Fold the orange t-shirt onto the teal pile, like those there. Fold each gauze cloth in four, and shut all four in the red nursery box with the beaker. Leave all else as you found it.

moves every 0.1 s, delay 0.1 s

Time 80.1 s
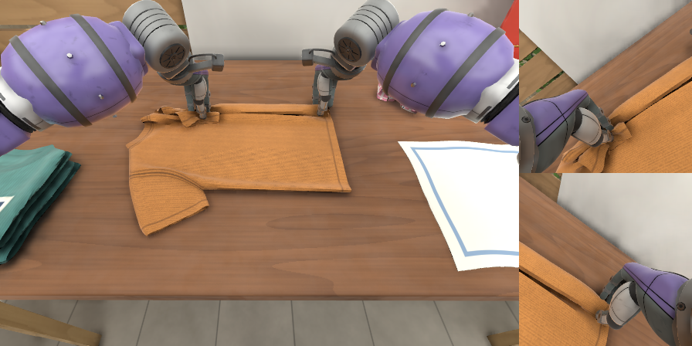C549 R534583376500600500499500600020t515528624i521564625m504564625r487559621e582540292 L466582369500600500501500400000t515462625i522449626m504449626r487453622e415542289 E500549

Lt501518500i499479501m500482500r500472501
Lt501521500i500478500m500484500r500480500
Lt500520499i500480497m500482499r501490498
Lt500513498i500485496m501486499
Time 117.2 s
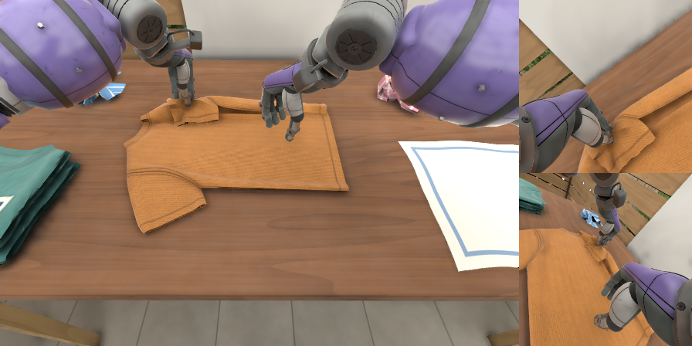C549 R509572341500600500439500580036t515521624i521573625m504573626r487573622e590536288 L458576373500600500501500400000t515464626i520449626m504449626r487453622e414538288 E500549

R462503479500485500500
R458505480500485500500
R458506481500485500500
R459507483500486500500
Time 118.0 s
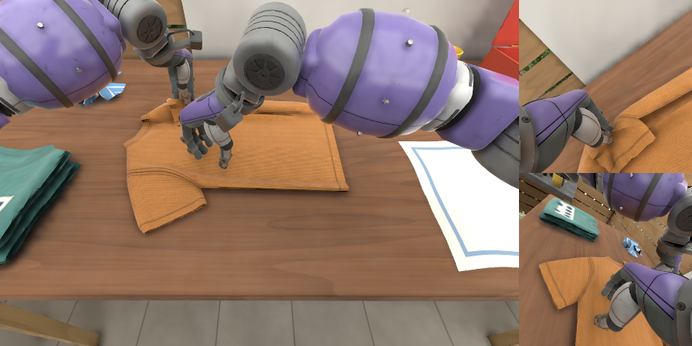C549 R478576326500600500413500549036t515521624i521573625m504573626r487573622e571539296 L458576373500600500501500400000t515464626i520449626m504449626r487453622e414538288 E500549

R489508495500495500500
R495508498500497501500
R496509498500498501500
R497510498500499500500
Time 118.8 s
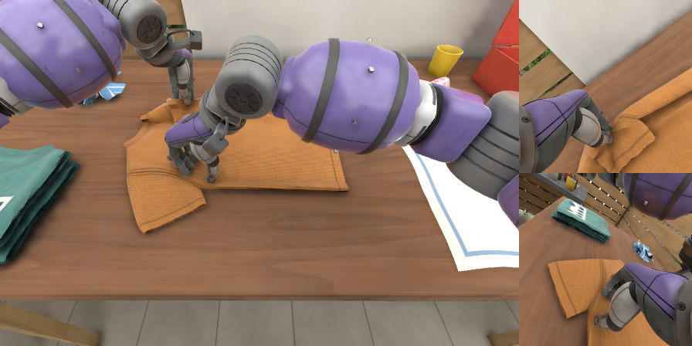C549 R471583323500600500409500541036t515521624i521572625m504572625r487573622e566543297 L458576373500600500501500400000t515464626i520449626m504449626r487453622e414538288 E500549

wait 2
R501503500m499500500
hold
L500501502
L500503504
L500505506
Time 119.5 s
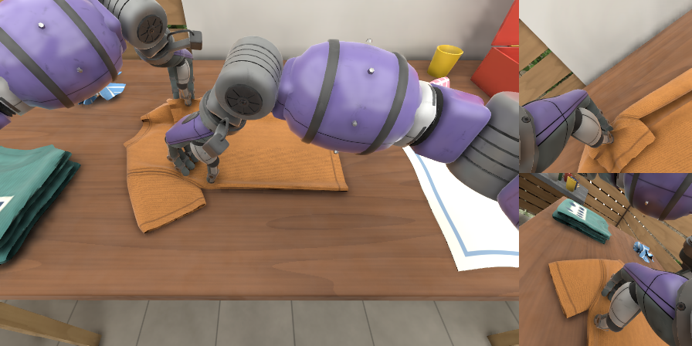C549 R471583323500600500409500541036t515521624i521572625m504572625r487573622e566543297 L458576373500600500501500400000t515464626i520449626m504449626r487453622e414538288 E500549

L500507507
L500508507
L500509505
Rm501500500 L500510504
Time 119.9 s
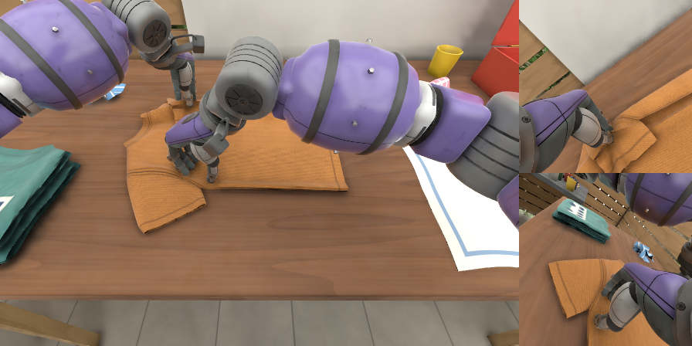C549 R471583323500600500409500541036t515521624i521572625m504572625r487573622e566543297 L458579376500600500501500400000t515464626i520449626m504449626r487453622e416539289 E500549

L500511503
L500509502
L500506501
Rm500501501 L500504500
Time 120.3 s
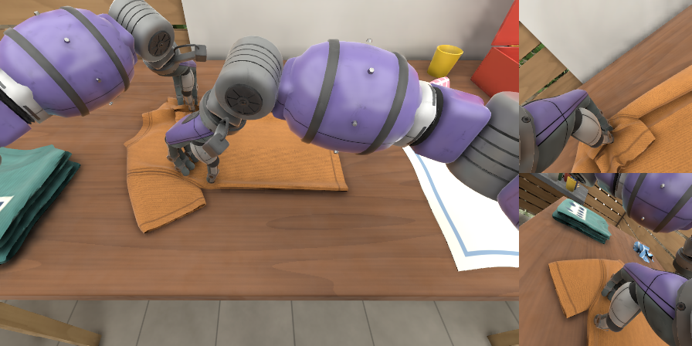C549 R471583323500600500409500541036t515521624i521572625m504572625r487573622e566543297 L458582377500600500501500400000t515464626i520449626m504449626r487453622e417541289 E500549

L500503500
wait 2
Rt500500501
Lt502484495i500508497m500503498r500498500
Ri501500500m499501500 L500503502t501495498i501497500m500494500r500488501
L500503503t500508499i501485501m500484500r499480500
Rt499499500 L500502504t500513499i500484500m500486500r499480500
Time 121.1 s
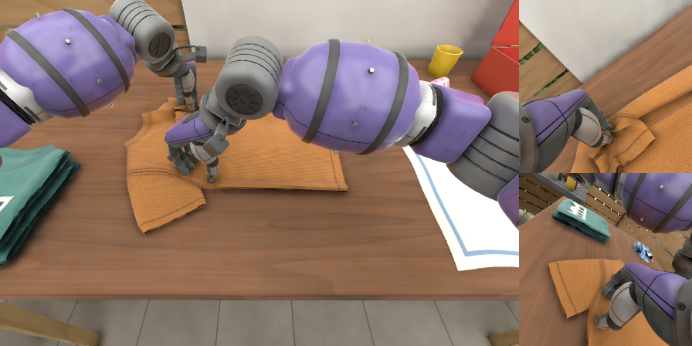C549 R471583323500600500409500541035t515522625i521572625m504572626r487573622e566543297 L458582377500600500501500400000t515464626i521449626m504449626r487453622e417541290 E500549

L500502503t500515499i500480499m500483500r501487499
L500502503t500512499i500483497m500487499r501493500
Rt500499499 L500502503t500508499i500487497m500490499
Ri499500500 L500501504i500491498m500494500r500498500
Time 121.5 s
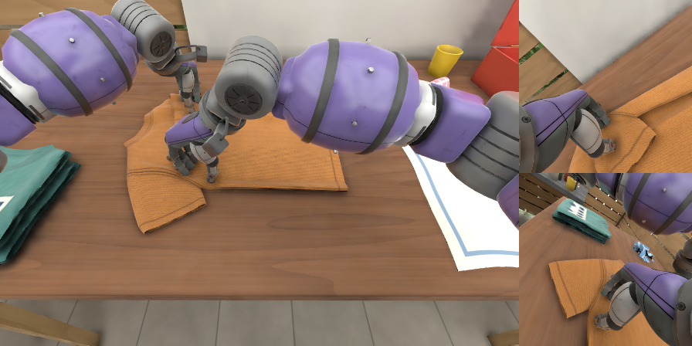C549 R471583323500600500409500541035t515522625i522572625m504573625r487573622e566543297 L458583378500600500501500400028t515475624i521433625m504432625r487432622e418541290 E500549

L500501504t501500500i500493500m500495501r500500499
Rt500499500 L500501503t501491500i500502502m500501501
Rm501500500 L500501503t501485498i500507501m500504500
Rm501500501 L500501503t501485498i500509501m500505500r500500501
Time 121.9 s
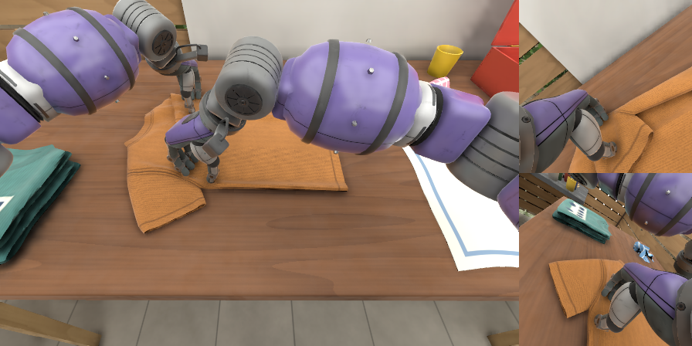C549 R471583323500600500409500541036t515521624i521572625m503572625r487573622e566543297 L458583379500600500501500400040t515478623i521422624m504424625r487430621e419541291 E500549

L500501504
L500501503i500504500m500502500r500501500
L500501502i500503500m500502500r500502500
Rt500499501m500501500 Lt500501501i500501500r500503500
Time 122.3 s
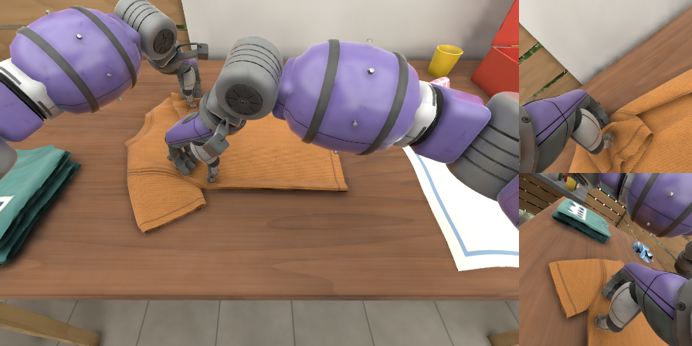C549 R471583323500600500409499541036t515521624i521572625m504572625r487573622e566543297 L458583381500600500501500400019t516464622i521430625m504430624r487430622e420541291 E500549

L500501501t499503501
Lt499504502r500502500
Lt499504501i500499500r500502500
Rt500499500 Lm500499501
Lt500503501
L500498500i500498501
L500494500
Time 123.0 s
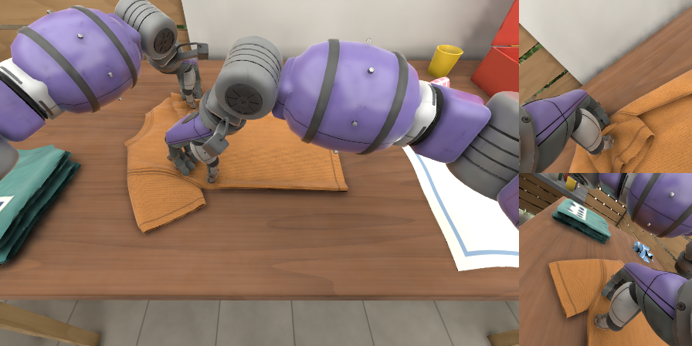C549 R471583323500600500409500541036t515521625i521572625m504572625r487573622e566543297 L458583381500600500501500400022t515468623i521431624m504431625r487434622e421541291 E500549

Ri501500500 L500489501
Rm499501500 L500487501r500501500
L500490500t500507500i500501500m500499500r500495500
L500495499500501500500
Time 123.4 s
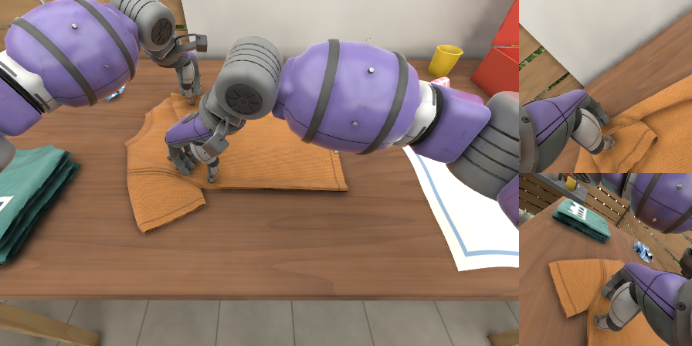C549 R471583323500600500409500541036t515521624i521572625m504572625r487573622e566543297 L458579381500600500501500400025t515470624i521429625m504431625r487435622e421539292 E500549

Rm500501501 L500497497500502500500r500495500
Ri500501500 L501498494500504500500
L503499490500506500500
Ri499501500 L503500487499508500500
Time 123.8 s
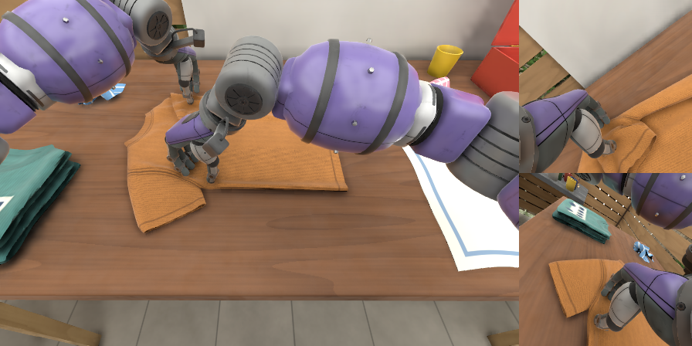C549 R471583323500600500409500541036t515521624i522572625m504573625r487573622e566543297 L459577379500600500498500400032t515477624i521430625m504430625r487429622e419539291 E500549

L503500485499509500500e487499493
L504500484500510500500
L504500487500508500500
L503501490499506500500
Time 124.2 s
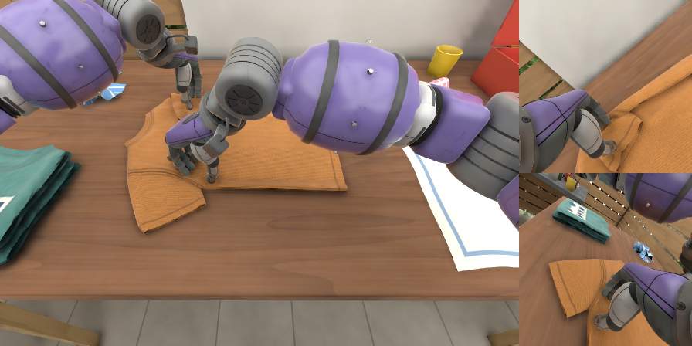C549 R471584323500600500409500541036t515521624i521573625m504572625r487573622e566543297 L460577374500600500486500401032t515477624i521430625m504430625r487429622e414539288 E500549

L501500495
L500500499500501500500
Rm501501500
Ri500500501
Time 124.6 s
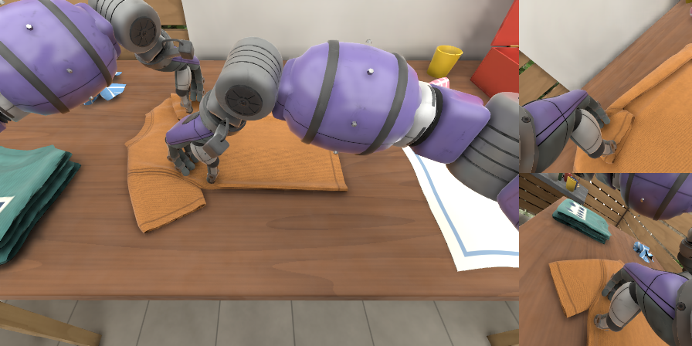C549 R471584323500600500409500541036t515521624i521573625m504572625r487573622e566543297 L461577371500600500480500402032t515477624i521430625m504430625r487429622e412540287 E500549

hold
Ri501500500 L500502501
Ri501500500 L501503502
L502505503
Rt499499500m499500500 L502506504
L502507503
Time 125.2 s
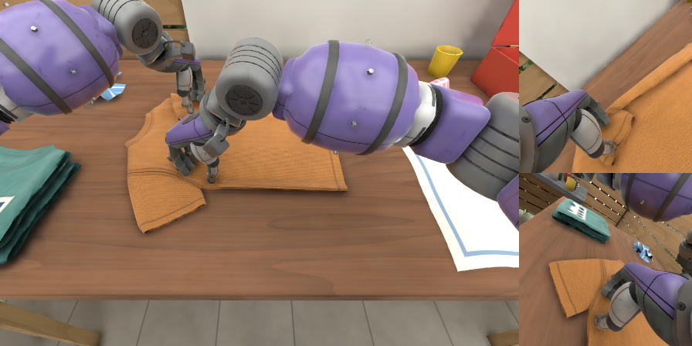C549 R471583323500600500409500541036t515521624i521572626m505573625r487573622e566543297 L461578372500600500480500402032t515477624i521430625m504430625r487429622e413540287 E500549

L502508502
L501508501
L500508500
Rm500500501 L499506500
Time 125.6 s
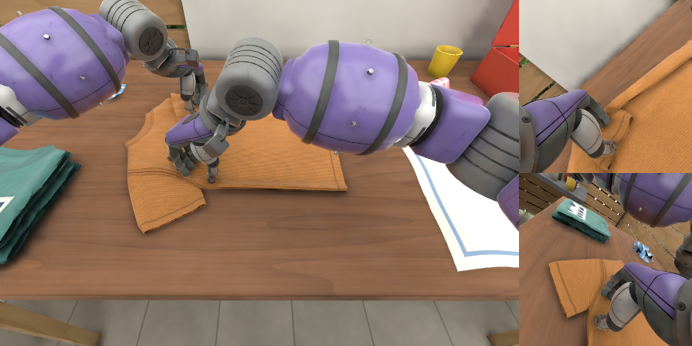C549 R471583323500600500409500541036t515521624i521572626m504573625r487573622e566543297 L462581373500600500480500402032t515477624i521430625m504430625r487429622e414542288 E500549

Ri499500500 L499504500
Ri499500499
hold
L500501500
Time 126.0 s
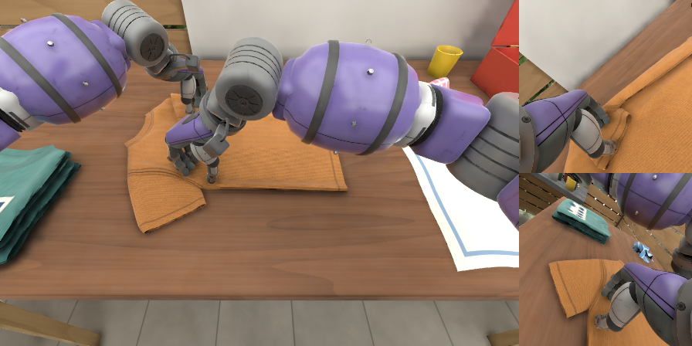C549 R471583323500600500409500541036t515521624i521572625m504572626r487573622e566543297 L462583372500600500480500402032t515477624i521430625m504430625r487429622e414542288 E500549

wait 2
Ri501500501
Lr500501500
Rt500499500 L500501501t500495500i500505500m500505500r500506500
Rm501500500 L500501502
L501501503i500505500r500506500
L501501504t500496500i500506500m500505500r500506500
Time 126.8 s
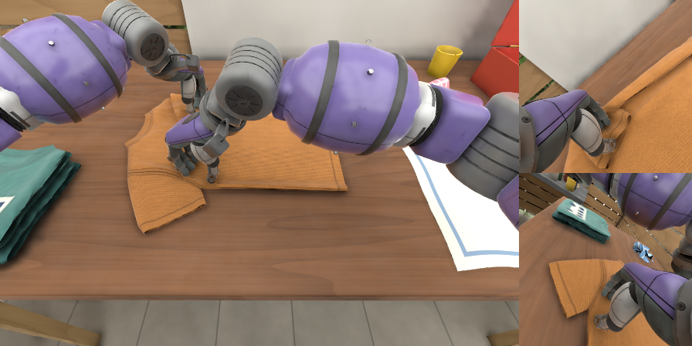C549 R471583323500600500409499541036t515521624i521572626m504572626r487573622e566543297 L462583373500600500480500402026t515474624i521433626m504433625r487434622e414542288 E500549

Rm500501500 L501501504i500505500m500505500r500506500
Ri499501500 L501501503t500496500i500506500r500506500
L501501503t500496500i500506500m500505500r500506500
L501501503t500496500i500506500m500505500r500506500
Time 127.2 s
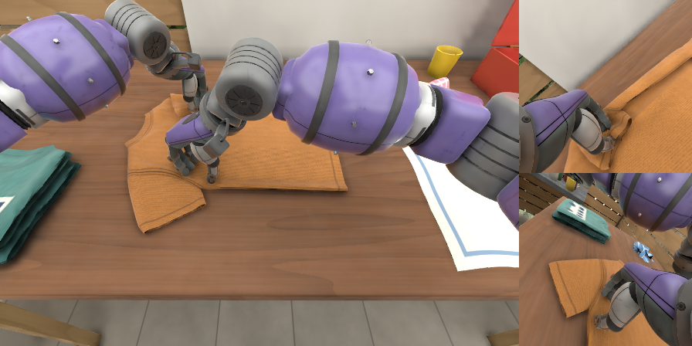C549 R471584323500600500409500541036t515521624i521572626m504572625r487573622e566543297 L462583374500600500481500402016t515470624i521440626m504439625r487441622e415542288 E500549

L501501503t500495500i500506500m500505500r500506500
Rm499500500 L500501503t500495500i500507500m500505500r500506500
Ri500501499 L500501504t500494500i500507499m500505500r500506500
L500501504t500494500i500508498m500505500r500505499
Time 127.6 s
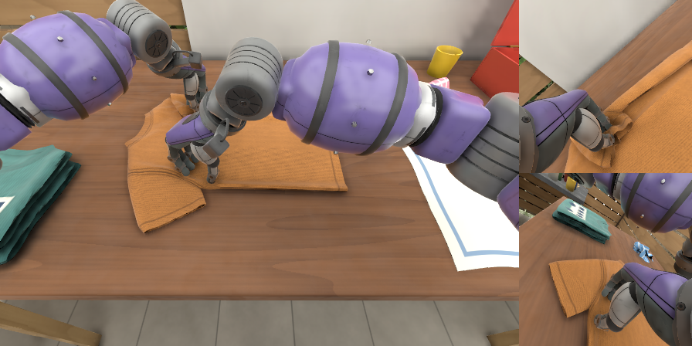C549 R471584323500600500409500541036t515521624i520572626m504572625r487573622e566543297 L462583375500600500480500402005t515466625i521446626m504445625r487449622e416542289 E500549

Ri501501500 L501501503t500494500m500505500
Ri501500500 L501501503t500492499m500505500
Rt500501500i500501500r500498500 Lt500496499m500505500r500501500
Rt500506499i500499500m501499500r500495500 L500502502t500491497m500501499
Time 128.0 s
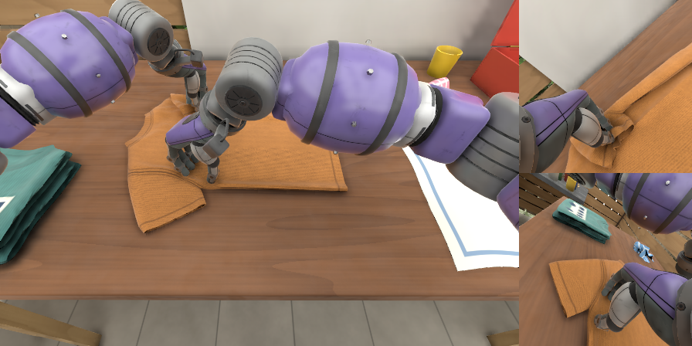C549 R471584323500600500409500541036t515521624i521573625m504572625r487573622e566543297 L463583377500600500481500402000t515464626i522450626m504450626r487453621e418542290 E500549

Rt501509499i500497500m501498500 Lt501485495i499507497m500502498
Lt501481494i499510497m500503498
Ri500497500m500497500r500498500
Rt500501500r500498500 L500501500i498510496
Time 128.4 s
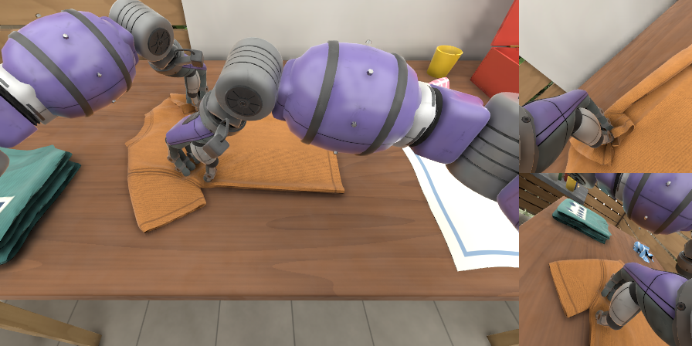C549 R471584323500600500409500541027t516529623i521571625m504571625r487568622e566543297 L463583377500600500480500402000t515462625i522449626m504450625r487453621e418542290 E500549

Rt500499500i500499500r500498500 Lt502482494
Rt500498500r500498500 Li498510496
Rm500499500
Rt500498501 L499499500
Rt500498501i500501500 L500497500
Rt500498501 L500494499
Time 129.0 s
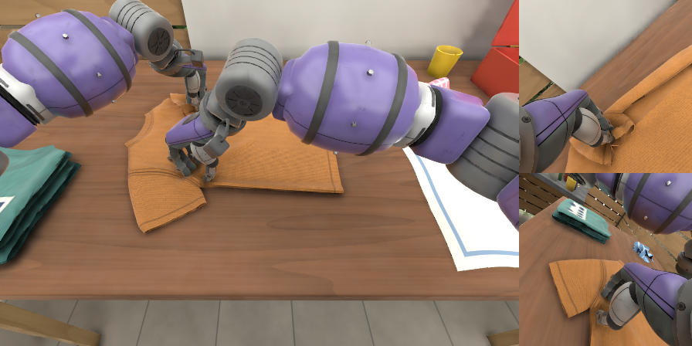C549 R471584323500600500409499541026t515528623i521570625m504569625r487565622e566544297 L463583377500600500480500402000t514462625i522450625m504451626r487453621e418542290 E500549

Rr500499500 L500492498
L499492498
L500493497
L500494496
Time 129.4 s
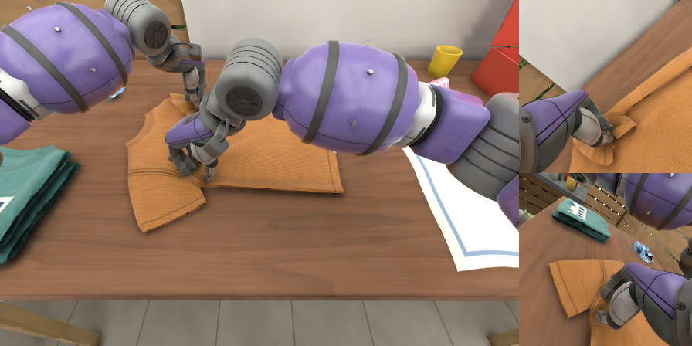C549 R471584323500600500409500541026t515528624i521570625m504569625r487565622e566544297 L463580376500600500480500402000t514462625i522450625m504451625r487453621e417541290 E500549

L499494495
L498494493
Rt500497500 L499495493
L500496494
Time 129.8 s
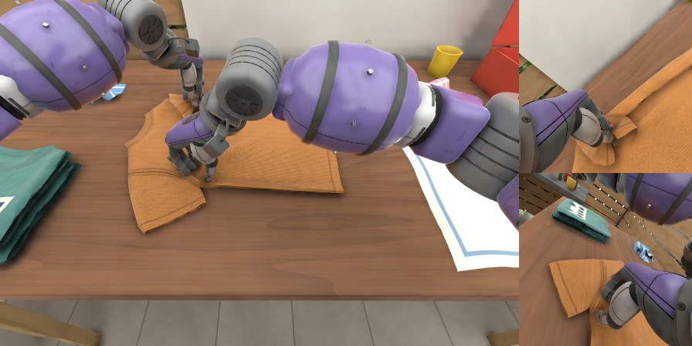C549 R471584323500600500409500541026t515528624i521570625m504569625r487564622e566543297 L462578374500600500481500402000t514462625i522450625m504451625r487453621e415540289 E500549

L500498496
hold
hold
Rt500499501
